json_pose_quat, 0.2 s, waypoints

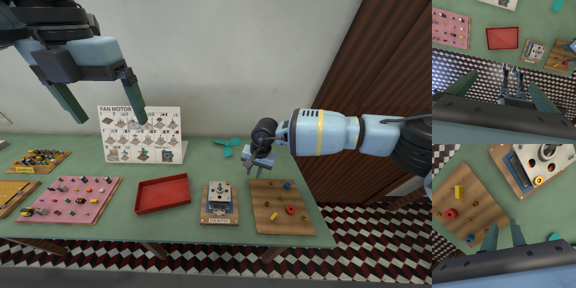R 503 -136 130, 0 0 -100, 39 92 0, 26. L 377 212 463, 0 0 -100, 0 -100 0, 110. Base. Head 2 42. Camera 145 3 608, 74 3 -67, 3 -100 0
{"right": {"position": [0.503, -0.136, 0.130], "rotation": [0.002, -0.199, -0.980, 0.001], "gripper": 0.026}, "left": {"position": [0.377, 0.212, 0.463], "rotation": [0.001, 1.000, 0.001, -0.001], "gripper": 0.110}, "base": [0.000, 0.000, 0.000], "head": [0.034, 0.734]}

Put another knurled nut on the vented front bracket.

{"right": {"position": [0.515, -0.186, 0.110], "rotation": [0.003, -0.014, -1.000, 0.001]}, "left": {"position": [0.378, 0.211, 0.463], "rotation": [0.000, 1.000, 0.000, 0.000]}}
